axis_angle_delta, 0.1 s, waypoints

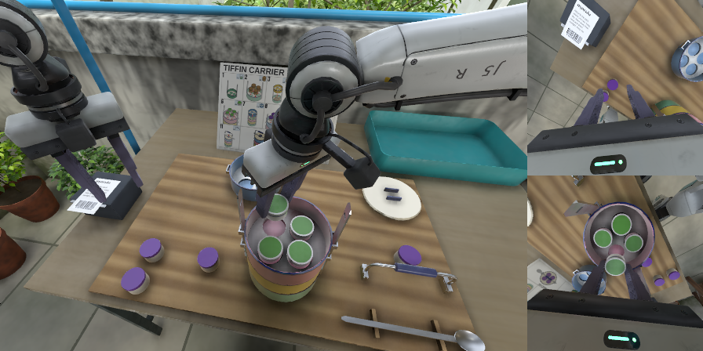R 401 17 212, 16 14 -98, -67 74 0, 46. L 397 318 223, 0 0 -100, 67 -74 0, 55. Base. Camera 150 9 547, 69 8 -72, 11 -99 0

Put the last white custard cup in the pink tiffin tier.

right position: 0.0 0.0 -4.0; gripper: 4.2
left position: 0.0 0.0 0.0; rotation: -0.78 0.62 0.05 0.9; gripper: 5.5
base: 0.0 0.0 0.0
